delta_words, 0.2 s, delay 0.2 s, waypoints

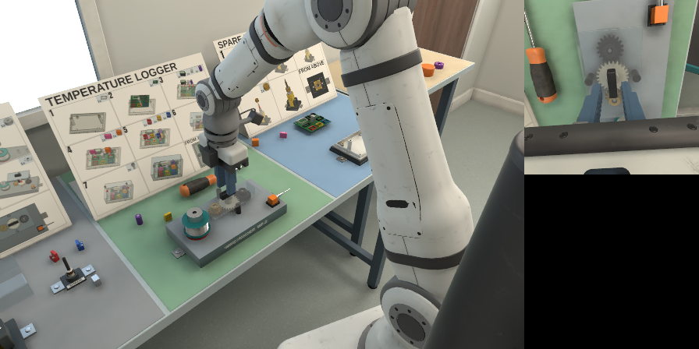R -89 553 691, 0 100 1, 67 1 -74, 25. Camera 644, -1 60 80, 100 1 0

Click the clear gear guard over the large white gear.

R left 2 up 67 away 3 tipaway 12 tipleft 11 open 57
